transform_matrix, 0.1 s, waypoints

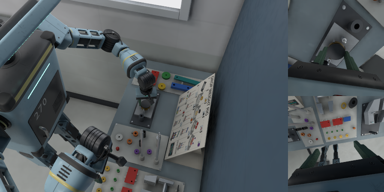R 387 -192 312, 0 0 -100, 0 -100 0, 110. L 444 285 49, -1 0 -100, -96 -29 1, 54. Base. Camera 593 -460 1182, -12 57 -81, 98 22 1
right matrix: 1.000 -0.001 0.000 0.387 -0.001 -1.000 0.000 -0.192 0.000 0.000 -1.000 0.312; gripper: 0.110
left matrix: 0.293 -0.956 -0.006 0.444 -0.956 -0.293 -0.001 0.285 -0.001 0.006 -1.000 0.049; gripper: 0.054
base: 0.000 0.000 0.000

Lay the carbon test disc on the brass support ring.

right matrix: 1.000 -0.001 -0.001 0.387 -0.001 -1.000 0.001 -0.192 -0.001 -0.001 -1.000 0.312
left matrix: 0.294 -0.956 0.007 0.445 -0.956 -0.294 -0.002 0.285 0.004 -0.006 -1.000 0.045; gripper: 0.040
